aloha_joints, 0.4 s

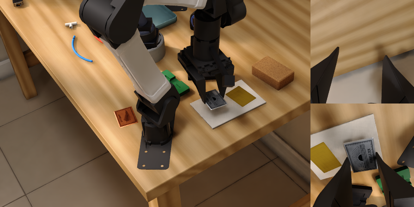R joints 47 -19 138 65 88 -73, 185 -217 44, -8 -3 -100, -86 -50 8, 44. L joints 10 5 92 84 88 10, 300 242 152, -3 -4 -100, -1 100 -4, 75. Camera 235 -1093 856, -15 72 -68, 99 11 -11
[0.174, 0.095, 1.609, 1.463, 1.527, 0.181, 1.00, 0.825, -0.332, 2.408, 1.141, 1.533, -1.271, 0.59]

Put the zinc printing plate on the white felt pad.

[0.174, 0.095, 1.609, 1.463, 1.527, 0.181, 1.00, 0.808, -0.336, 2.438, 1.104, 1.525, -1.382, 0.57]
